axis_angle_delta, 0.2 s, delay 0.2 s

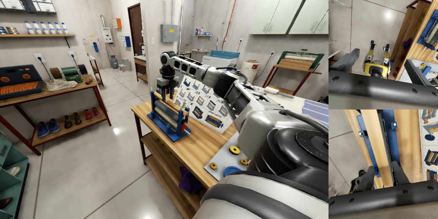R 519 -427 192, 0 0 -100, -6 -100 0, 44. L 404 15 531, 0 0 -100, 0 -100 0, 110. Base. Head -40 34. Camera 108 -57 493, 63 -53 -56, -64 -77 0

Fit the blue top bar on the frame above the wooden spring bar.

right position: -4.4 -1.5 6.3; rotation: -0.60 0.35 -0.72 0.5; gripper: 8.1
left position: 0.0 0.0 0.0
